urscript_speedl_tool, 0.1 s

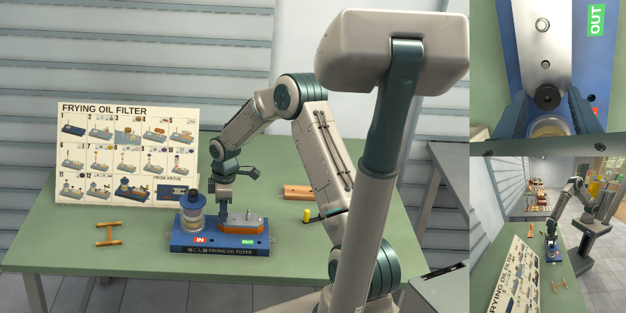R 7 976 1220, 1 100 -1, 1 -1 -100, 43. Base. Camera 1060, 2 54 84, 100 -4 0

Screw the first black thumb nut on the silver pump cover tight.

speedl(in_tool([0.000, 0.000, 0.000, 0.00, 0.00, 0.00]), a=5)
rq_move(209)
set_base([0.000, 0.000, 0.00])
